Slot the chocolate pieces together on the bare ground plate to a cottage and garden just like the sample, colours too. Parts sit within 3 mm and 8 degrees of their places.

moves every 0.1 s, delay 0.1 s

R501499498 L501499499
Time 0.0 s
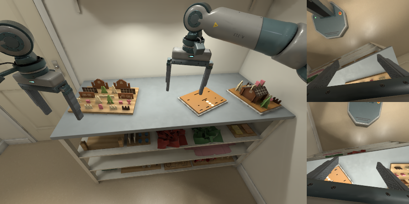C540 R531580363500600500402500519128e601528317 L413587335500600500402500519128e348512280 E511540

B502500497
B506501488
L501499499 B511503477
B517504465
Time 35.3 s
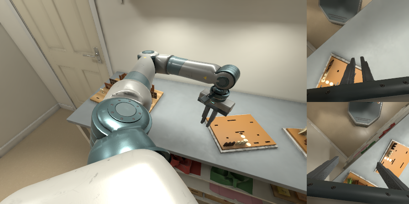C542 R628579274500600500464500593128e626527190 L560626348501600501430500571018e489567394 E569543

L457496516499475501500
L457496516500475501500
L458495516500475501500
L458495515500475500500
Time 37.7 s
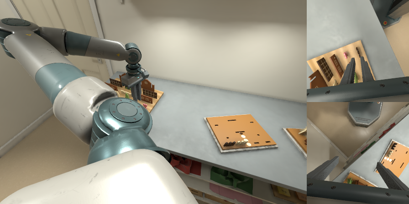C542 R628579274500600500464500593128e627527190 L473620383500600500439500420018e397530351 E569543

L459507515501487501500
L472511510501492501500
L485509505
L492505502500498500500
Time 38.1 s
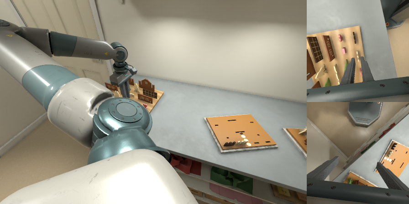C542 R628578274500600500464500593128e627527190 L458622389500600500454500411018e392528343 E569543

hold
hold
hold
L500499498
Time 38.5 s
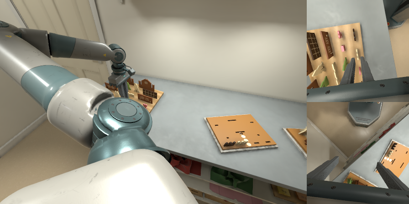C542 R628579274500600500464500593128e627527190 L456623390500600500456500410018e392529342 E569543

L500503499
L501511499
L501522500501500500500e502511508
L501533500e503514511
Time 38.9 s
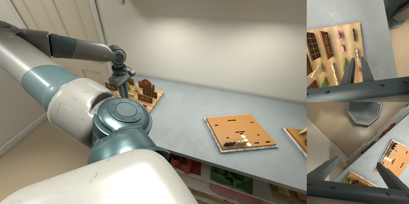C542 R628579274500600500464500593128e627527190 L457625390500600500456500410018e392529343 E569543

L501539499e504517513
L500539499
L500534499
L499525499
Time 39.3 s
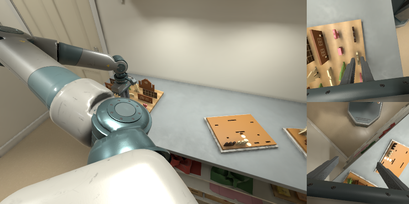C542 R628578274500600500464500593128e627527190 L457638390500600500456500410018e393533346 E569543

L499515499
L499507498
hold
hold
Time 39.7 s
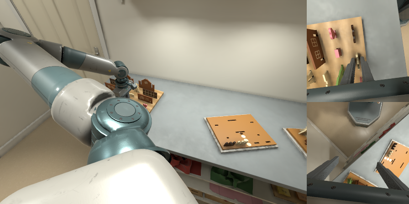C542 R628578274500600500464500593128e627527190 L457643390500600500456500410018e394535348 E569543

L500499499
hold
L500499499500500500482
hold
hold
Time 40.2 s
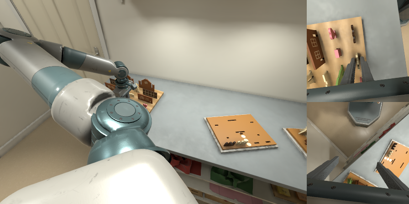C542 R628578274500600500464500593128e627527190 L457643390500600500456500410005e394535349 E569543

hold
L499498499
L499492499
L500484499
L503472498e496493493
L508462496e498491494
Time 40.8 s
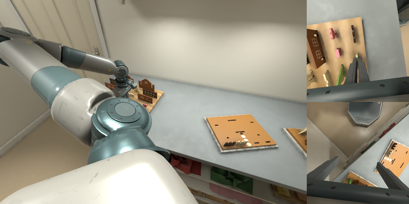C542 R628578274500600500464500593128e627527190 L457642390500600500456500410005e394535348 E569543

L523459490500499500500e503492502
L539462484500498500500e511494514
L554472480500497500500e520499528
L562482477500496500500e527506538
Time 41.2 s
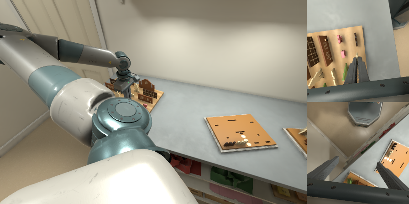C542 R628578274500600500464500593128e627527190 L463630388500600501456501410005e395532348 E569543

L565491476499495500500
L566496475499494499500
L566499475500494499500
L567500475500494499500
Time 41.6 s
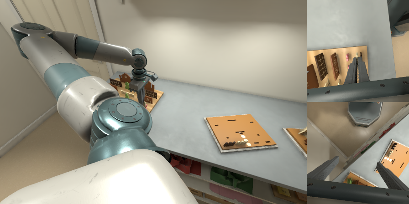C542 R628579274500600500464500593128e627527190 L484625381499600500461500408005e405535361 E569543

L567500475500493500500
L568500475500493500500
L567500475500493500500
L567500475500493499500
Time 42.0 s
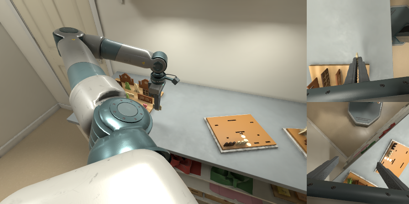C542 R628579274500600500464500593128e627527190 L506626374499600500468500405005e423542378 E569543

L567500475500492499500
L567499475500492499500
L567499475500492499500
L567499475500492499500e583530517
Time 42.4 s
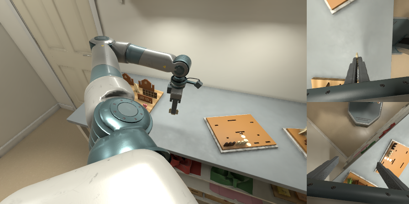C542 R628579274500600500464500593128e627527190 L528626366500600500477500403005e447553390 E569543

L567500475500492500500e584525512
L567500475500492500500
L567500475501492500500
L567499475501492499500
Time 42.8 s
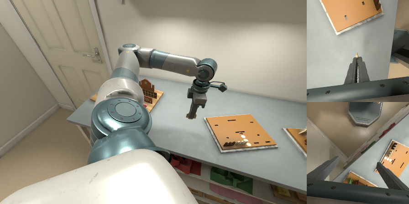C542 R628579274500600500464500593128e626527190 L550626358499600499486499401005e474562394 E569543

L567499475501493499500
L567500475500493499500
L567500475500493499500
L566500475500493499500
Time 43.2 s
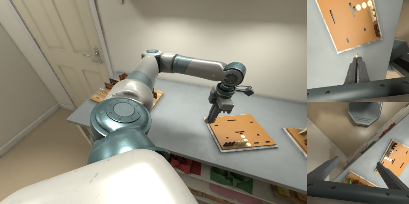C542 R628579274500600500464500593128e626527190 L572627351499600500494500400005e499567392 E569543

L566499475500493499500
L567500475501494499500
L567500475501494499500e565501470
L567501475501495499500
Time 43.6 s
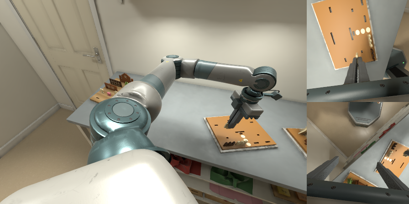C542 R628579274500600500464500593128e626527190 L594627343499600499502499400005e521571385 E569543

L566504476500495499500
L564509477500496499500
L553517481500497499500
L540524485501498499500
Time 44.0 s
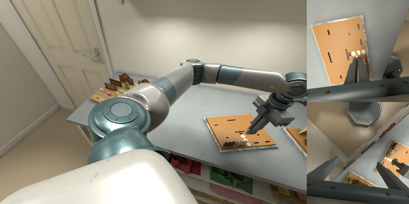C542 R627578274500600500464500593128e626527190 L616628336499600499508499400005e541571374 E569543

L524525491
L511522496
L503513498
hold
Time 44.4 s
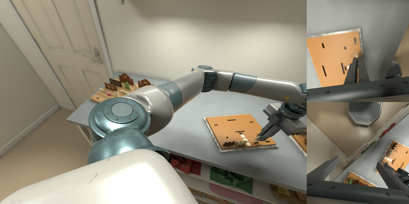C542 R627579274500600500464500593128e626527190 L626636332499600500510500400005e549574367 E569543

hold
hold
hold
L499500500
L499501500
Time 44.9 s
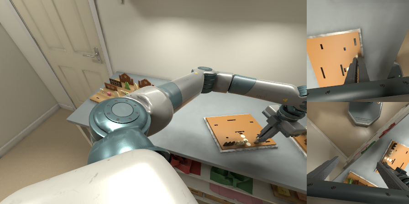C542 R627578274500600500464500593128e626527190 L627638332500600500510500400005e549575367 E569543

L499503499
L499505499
L499506499
L499506499
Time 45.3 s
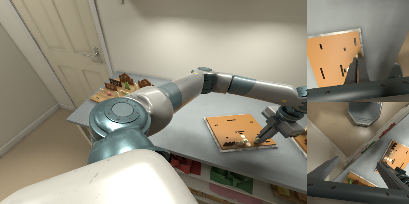C542 R627578274500600500464500593128e626527190 L627639332500600500510500400005e549575367 E569543

L499506499
L499506499
L499505499
L499503499
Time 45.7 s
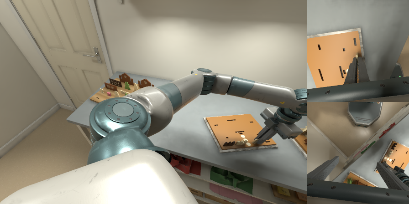C542 R627578274500600500464500593128e626527190 L627642332500600500510500400005e549577367 E569543

hold
hold
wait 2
L499500499500500500513
hold
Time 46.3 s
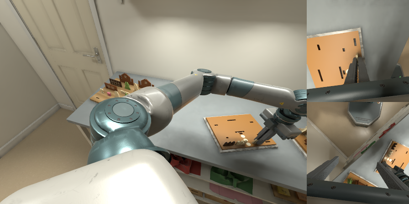C542 R627578274500600500464500593128e626527190 L627642332500600500510500400005e549577367 E569543

hold
hold
L499494499
L499485499
L495474501
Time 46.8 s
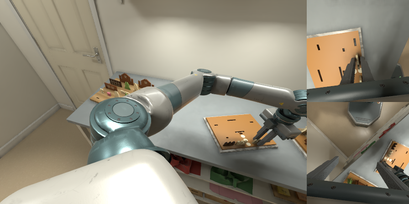C542 R627578274500600500464500593128e626527190 L627643332500600500510500400018e549577367 E569543

L486465504
L473464508500502500500
L455472513500503500500
L442482518500504500500
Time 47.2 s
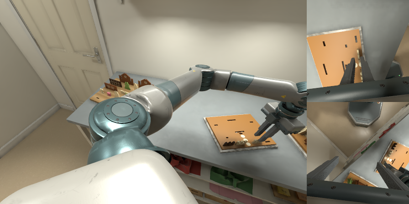C542 R627579274500600500464500593128e626527190 L623633333500600500509500400018e546573370 E569543

L433491520500505501500
L430496521500506501500
L429498521499507501500
L429499521499507501500
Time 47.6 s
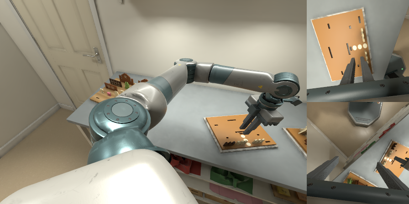C542 R627578274500600500464500593128e626527190 L604629339501600501504501400018e530571381 E569543

L429498521499508501500
L429498521500508501500
L429498521500509501500
L430498520500509501500
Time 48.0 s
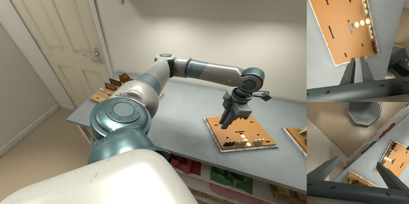C542 R628578274500600500464500593128e626527190 L581629347501600500496500400018e508570390 E569543

L430499520500509501500
L430499521500509501500
L430498521500509501500
L430497521500509501500
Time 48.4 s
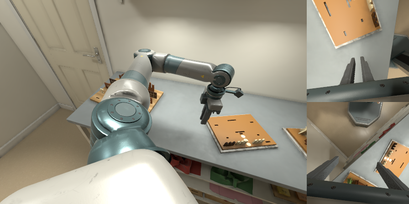C542 R628578274500600500464500593128e626527190 L558629354500600500485500401018e484566394 E569543

L430497520500509501500
L430498520500509501500
L430498521500509500500
L430498521500508500500
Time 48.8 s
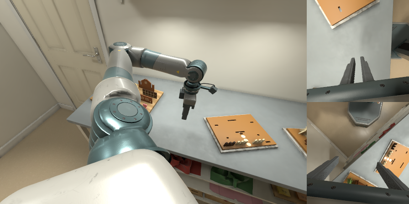C542 R628578274500600500464500593128e627527190 L536628361500600500475500403018e457557392 E569543

L430498521500508500500e424466468
L430497520500508501500
L431498520500507500500
L430499521500507500500
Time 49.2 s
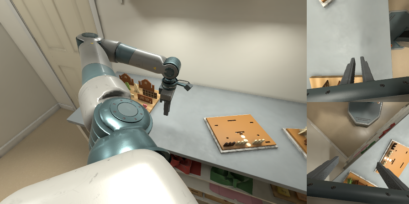C542 R628579274500600500464500593128e627527190 L513629368500600500466500406018e431546382 E569543

L430499521500506500500
L433499520500506501500
L438502518500505501500
L448507515500504501500e469486465
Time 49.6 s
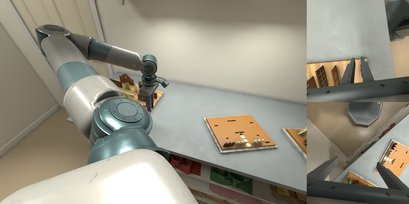C542 R628580274500600500464500593128e627528190 L491629376500600500459500409018e410536366 E569543

L462511511
L475512507
L487508503501501500500
L494504501
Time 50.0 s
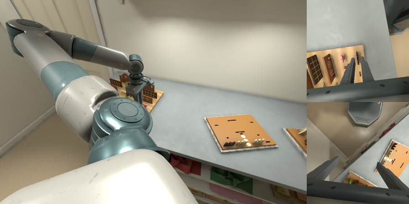C542 R628579274500600500464500593128e627527190 L477631380500600499456499410018e402531357 E569543

hold
L499499499500500500500
hold
hold
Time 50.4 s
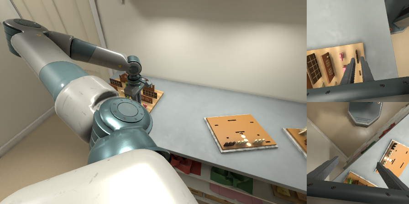C542 R628579274500600500464500593128e627527190 L475632381500600500455500411018e401531356 E569543

L501506499
L502514500
L501522500501500499500
L500526500
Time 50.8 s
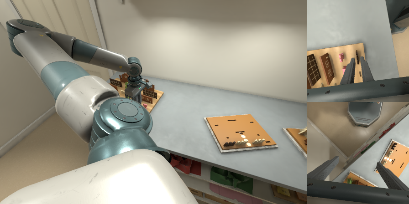C542 R628579274500600500464500593128e627527190 L476635381500600500455500411018e402532357 E569543

L500523499
L500517499
L500510499
hold
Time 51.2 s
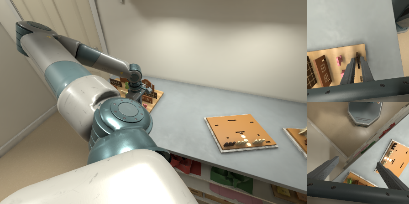C542 R628579274500600500464500593128e627527190 L476643381501600500455501411018e404534360 E569543

hold
hold
hold
L499499499500500500482
hold
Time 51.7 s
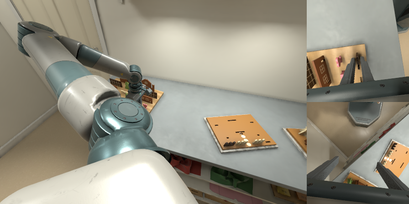C542 R628579274500600500464500593128e627527190 L476644381501600501455501411018e404534360 E569543

hold
hold
L499495498
L499488498e498501497
L504479497e498500497
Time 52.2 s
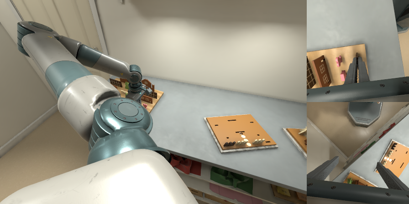C542 R628579274500600500464500593128e627527190 L476643381501600500455501411005e404534360 E569543

L512471495
L527470491500498500500
L544475486500497500500
L559482482500496500500
